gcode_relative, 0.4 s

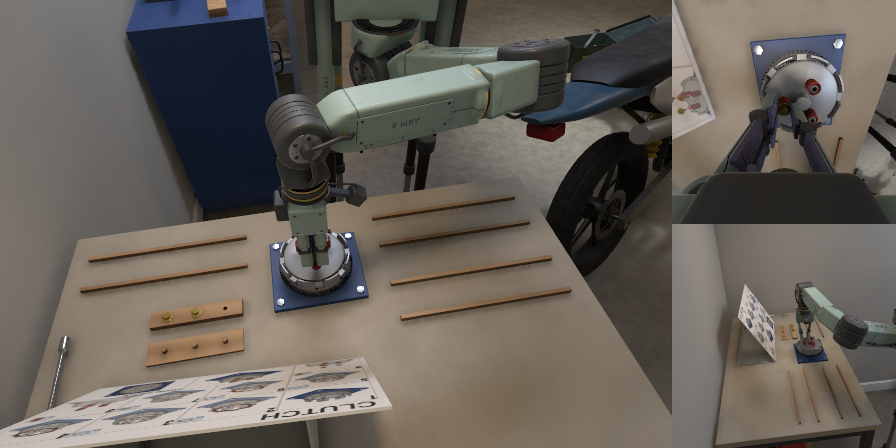R 658 -112 102, 0 0 -100, -99 -15 0, 17. Base. Camera 1059 -29 661, -63 -7 -77, -7 100 -4

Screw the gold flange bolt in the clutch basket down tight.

G91 G1 X-0.4 Y0.3 Z0.3 A0.0 B0.0 C0.3 S0.3
